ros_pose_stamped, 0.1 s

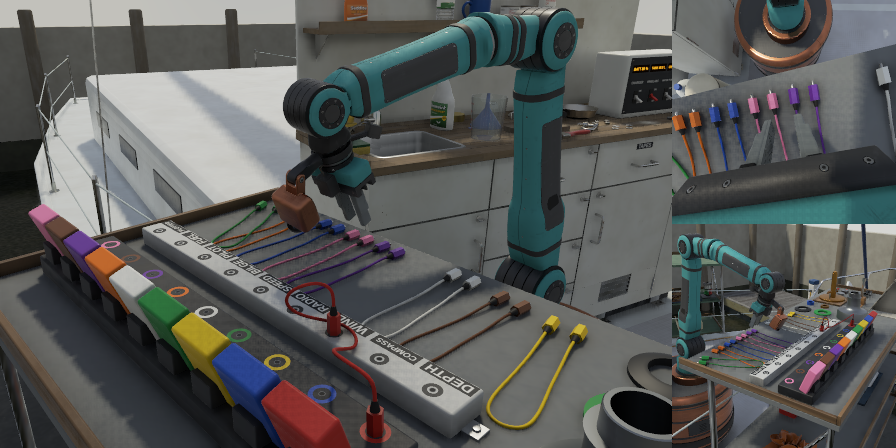R 534 -264 78, -38 15 -91, 34 94 2, 29. Camera 1389 131 436, -83 -42 -37, -46 89 0
pose: {position: {x: 0.5337, y: -0.2642, z: 0.0778}, orientation: {x: -0.165, y: -0.964, z: -0.043, w: 0.206}}
gripper: {position: 0.0285}

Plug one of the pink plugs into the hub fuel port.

pose: {position: {x: 0.5171, y: -0.2777, z: 0.0654}, orientation: {x: -0.165, y: -0.956, z: -0.042, w: 0.239}}
